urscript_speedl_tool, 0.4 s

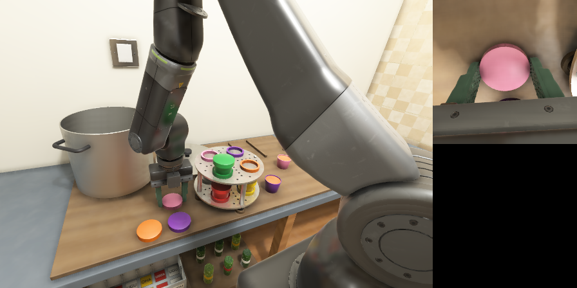R -102 426 466, 0 100 0, 93 0 38, 59. Base. Camera 451, 3 45 89, 100 -7 0

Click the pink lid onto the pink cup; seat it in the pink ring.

speedl(in_tool([-0.001, -0.001, -0.028, 0.00, 0.00, 0.00]), a=5)
rq_move(152)
set_base([0.000, 0.000, 0.000])
